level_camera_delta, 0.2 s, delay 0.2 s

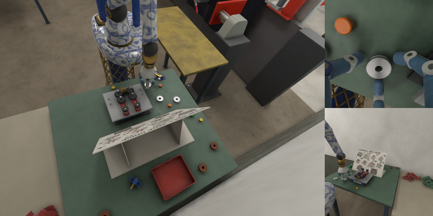R 0 708 586, 0 100 -1, -88 0 -47, 50, tips 0 -33 146, 28 17 147, -29 17 146. Base. Camera 725, 10 85 52, 99 -12 0

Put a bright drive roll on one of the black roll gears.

R500505500500500500484t500507500i493496500m507496500 B500500500
